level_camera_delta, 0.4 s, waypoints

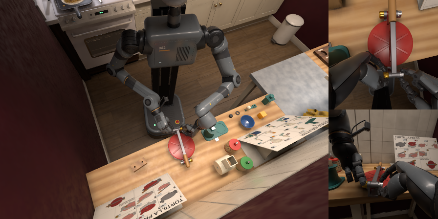R 88 1011 370, 63 73 -26, -1 -32 -95, 7, tips 16 31 123, 25 65 124, 6 44 69, -13 41 61. L 152 1009 381, -69 56 46, -37 -82 45, 6, tips 16 -32 123, 25 -65 124, 6 -45 63, -14 -43 57. Base. Camera 1070, 3 89 45, 100 -4 0

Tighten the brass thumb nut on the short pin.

R501502501498500499499t500501500i500498499m500500500r500500500 L500500501502500500498t500500500i500504499m500500500r500500500
